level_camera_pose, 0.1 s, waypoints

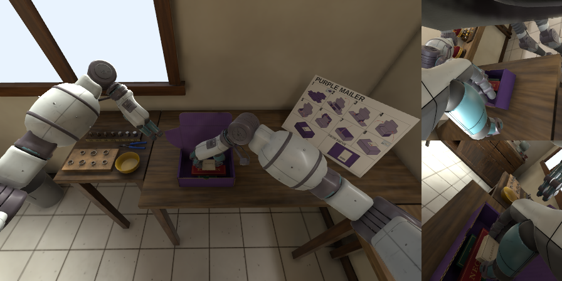R -10 633 430, 0 98 18, -100 0 0, 49, tips 21 21 153, 29 90 154, 6 90 154. L -244 535 518, 21 95 21, -73 1 69, 42, tips 21 -27 153, 30 -89 155, 6 -89 154. Base. Head 0 49. Camera 726, 0 75 66, 100 0 0
R498658358500598518400500500049t500500500i500500500m500500500 L439634379521595521427501569042t500500500i500500500m500500500 B500500500 E500500

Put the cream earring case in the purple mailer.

R498668358500598518400500499035t501518497i500488497m500493498 L439634379522595521427501568041 E499500
